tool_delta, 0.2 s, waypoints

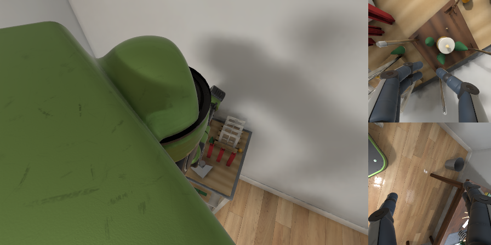R 405 887 -250, 43 90 2, 90 -43 3, 126, tips 0 -75 146, 12 74 147, -12 74 147. L 136 841 653, 3 100 -7, -38 7 92, 26, tips 0 22 146, 12 -21 147, -12 -21 147. Base. Head 68 55. Camera 998, 0 82 58, 100 0 0

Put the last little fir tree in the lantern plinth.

R500500500500501499500i500500500m500500500 L504437505500499500500t500500500i500500500m500499500 B500500500 E499500
